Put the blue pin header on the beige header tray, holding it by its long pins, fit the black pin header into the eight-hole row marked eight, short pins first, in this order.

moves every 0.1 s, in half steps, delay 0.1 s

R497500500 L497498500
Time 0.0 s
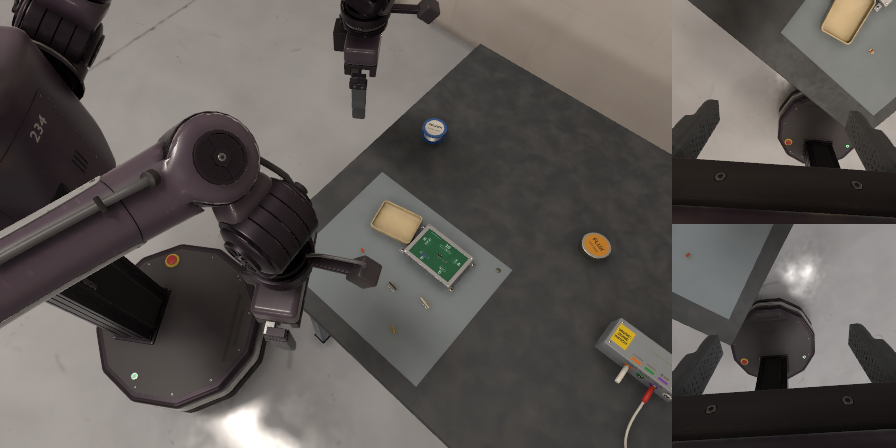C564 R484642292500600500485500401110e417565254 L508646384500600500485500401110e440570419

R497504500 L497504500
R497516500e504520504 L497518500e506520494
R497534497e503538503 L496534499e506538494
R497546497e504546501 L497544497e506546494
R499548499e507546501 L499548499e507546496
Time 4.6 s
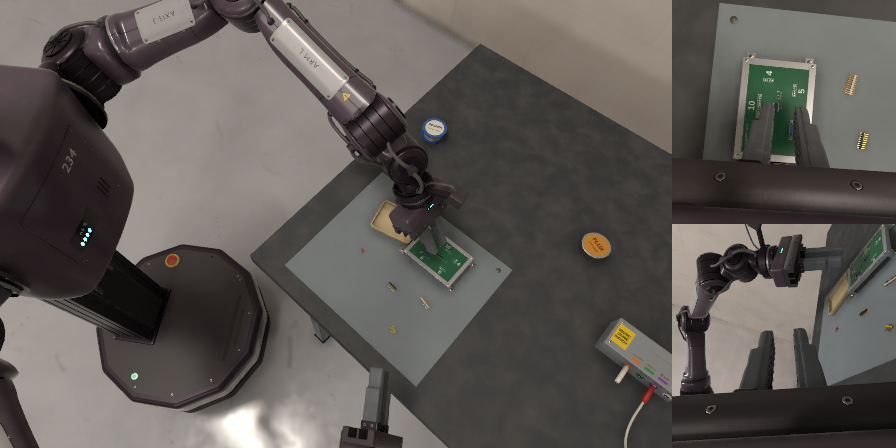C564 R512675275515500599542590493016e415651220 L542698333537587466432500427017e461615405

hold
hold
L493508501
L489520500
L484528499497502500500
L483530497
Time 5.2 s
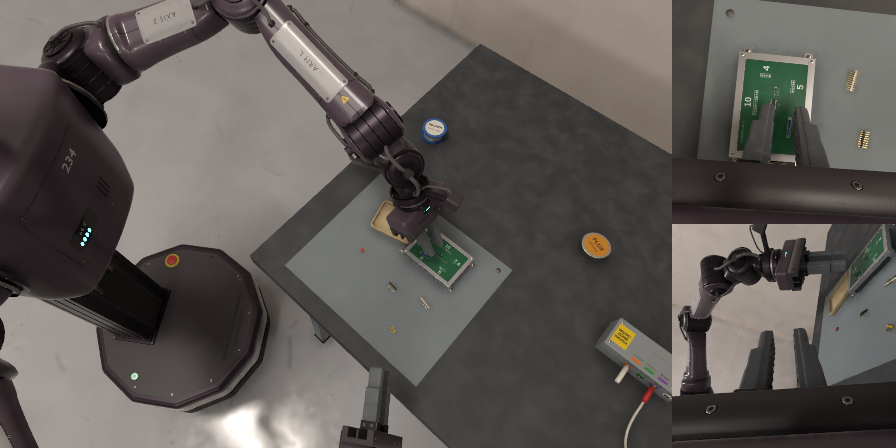C564 R512675275515500599542590493016e415651220 L541701333537587466432500427017e461616405

L489524500
L493516501
L497510503
L497508503
hold
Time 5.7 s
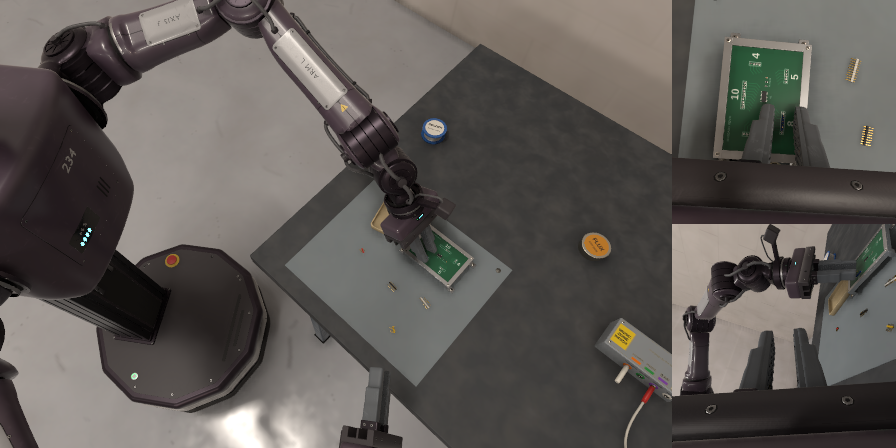C564 R512675275515500599542590493016e415651220 L539707333536586465431500427017e462619407

L499502501
L499500501
hold
hold
L497496503
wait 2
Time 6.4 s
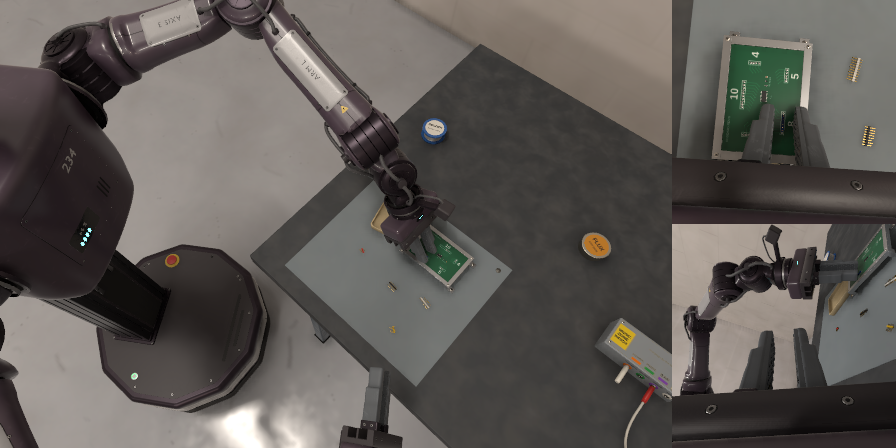C564 R512675275515500599542590493016e415651220 L539707333536586465431500427017e462620407

hold
L497498503500502500484
hold
hold
hold
hold
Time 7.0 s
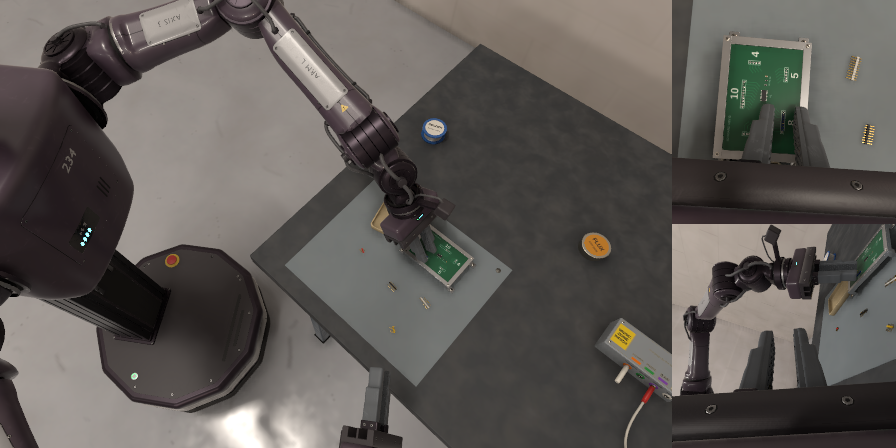C564 R512675275515500599542590493016e415651220 L539707333536586465431500428016e462620407

hold
hold
hold
L499492501
L499484501
L496472504500504500500e497484497
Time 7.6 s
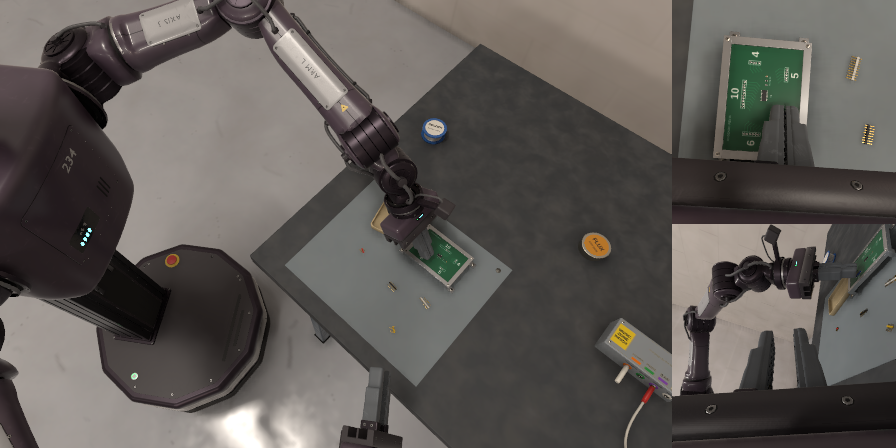C564 R512675275515500599542590493016e415651220 L539707333536587465431500428000e462619407

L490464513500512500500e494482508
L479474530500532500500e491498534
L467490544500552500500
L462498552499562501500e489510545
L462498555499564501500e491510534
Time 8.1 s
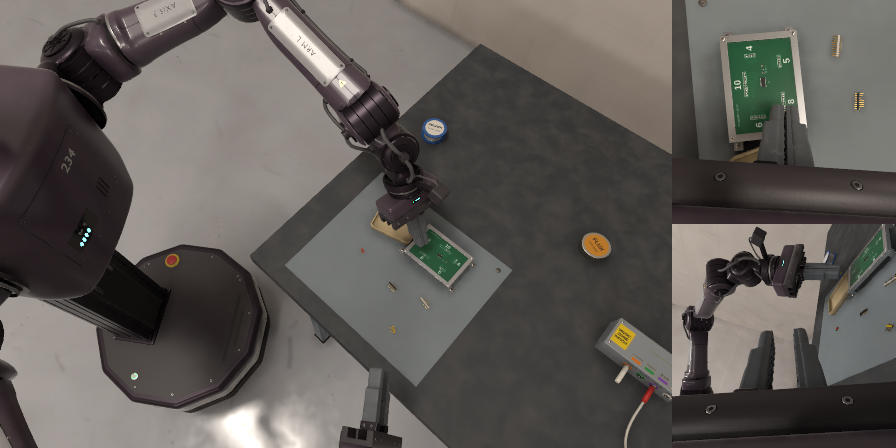C564 R512675275515500599542590493016e415651220 L535701338527587458416500446000e459616414

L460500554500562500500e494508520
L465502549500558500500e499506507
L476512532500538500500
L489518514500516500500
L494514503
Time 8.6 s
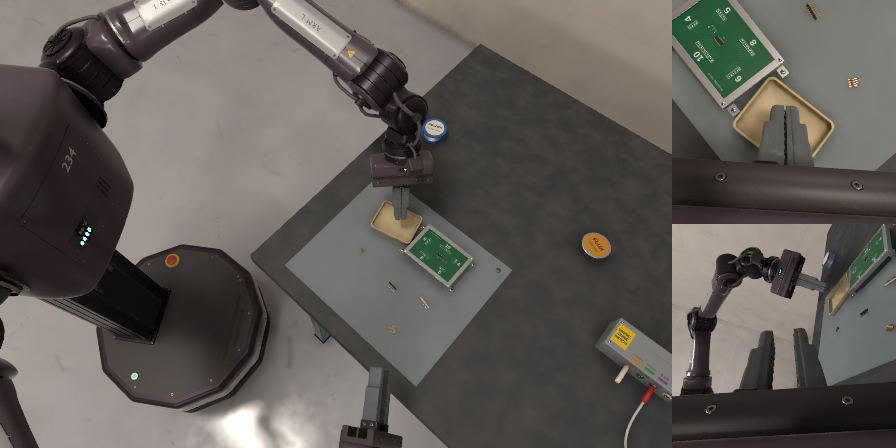C564 R512675275515500599542590493016e415651220 L526702351502586450400500496000e457618421

hold
hold
hold
hold
L499506501
L499512501
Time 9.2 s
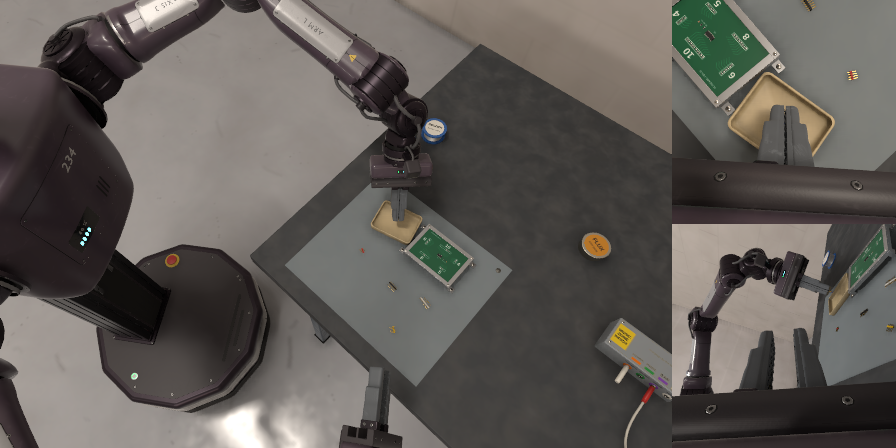C564 R512675275515500599542590493016e415651220 L526704351501587450400500498000e457618421

L497518500
L497520500
L497516503
L497508503500500500515
L497504503
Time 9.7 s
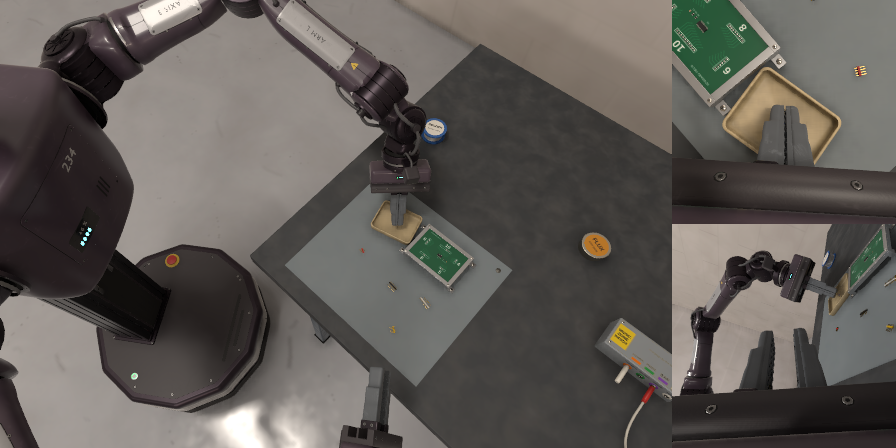C564 R512675275515500599542590493016e415651220 L526709351501587450400499498000e458621420

hold
hold
hold
hold
hold
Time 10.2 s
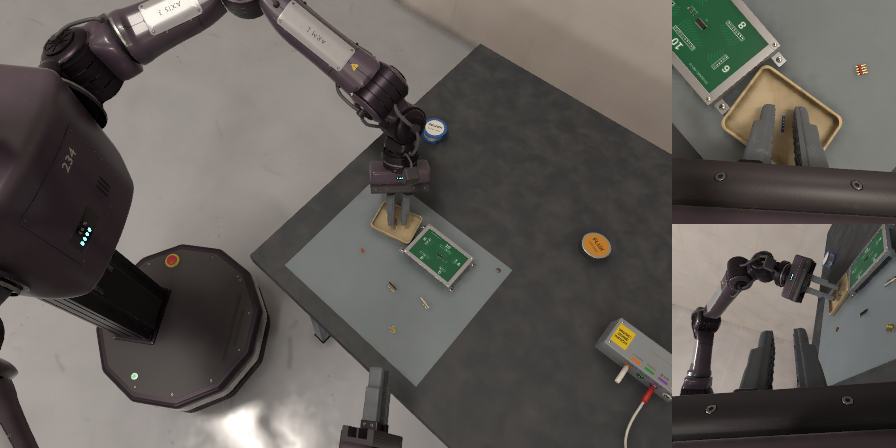C564 R512675275515500599542590493016e415651220 L525709351500587450400499498015e458621420

hold
L499488501
L497476497501502499500
L494468483507514496500
L490468465514528492517e514478443
L487480448521538490500e520484415
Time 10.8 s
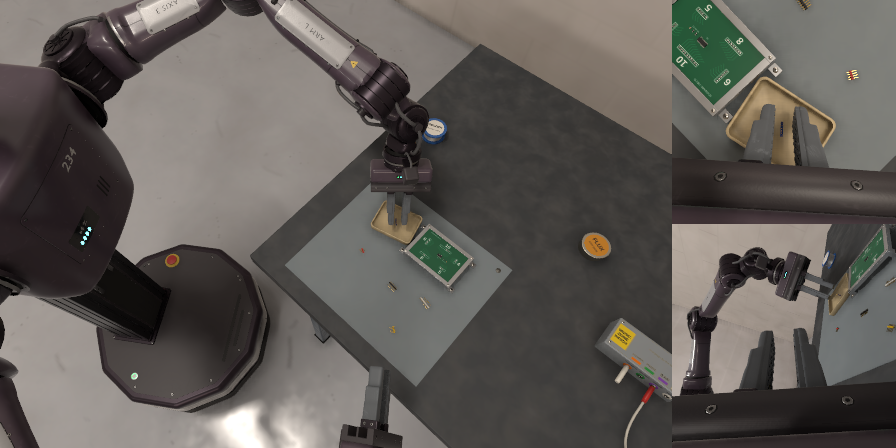C564 R512675275515500599542590493016e415651220 L525704349499588453400502506015e458618418

L486494438527546487500e521490391
L485502434528552486500e516494377
L485502434528552486500e507500368
L486500435530552484500e497512364
L487500436528550486500e486520364
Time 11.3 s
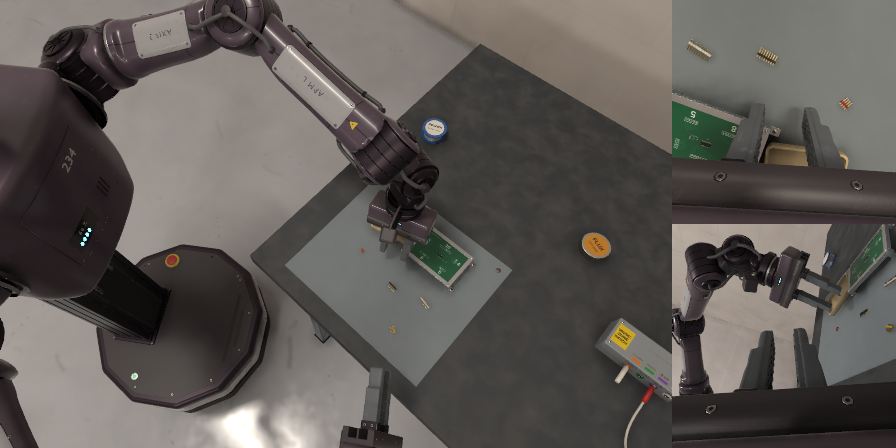C564 R512675275515500599542590493016e415651220 L522703331494598480414506551032e462615391

L487506442527546487500e476526371
R497498503 L490512450523540489500e472532390
L492518472513524493500e482530434
L496518493e494524475
L499514507
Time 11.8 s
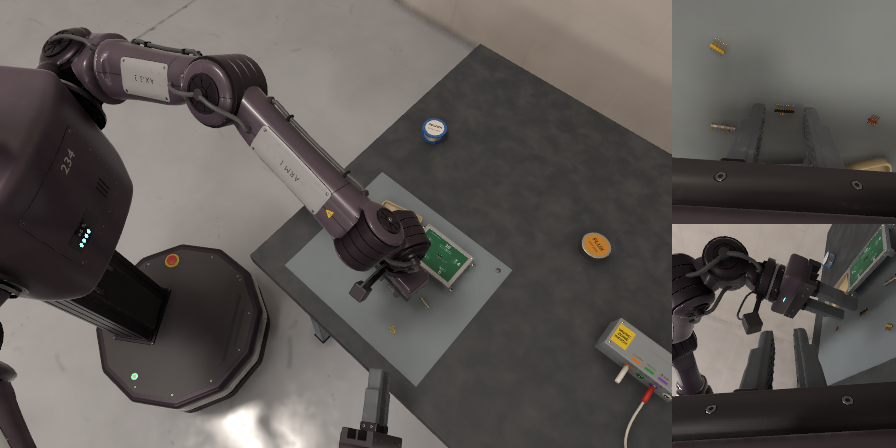C564 R512676275515500599542590494016e415651220 L520707317500600501437500578032e457620362

hold
hold
hold
hold
hold
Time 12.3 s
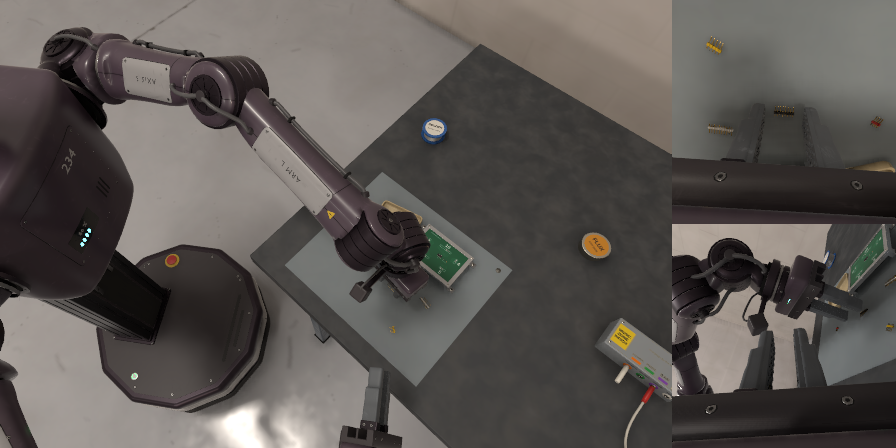C564 R512675275515500599542590493016e415651220 L520708318500600500437500578032e458621362

hold
hold
hold
L494498506
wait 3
L496510504500502500496
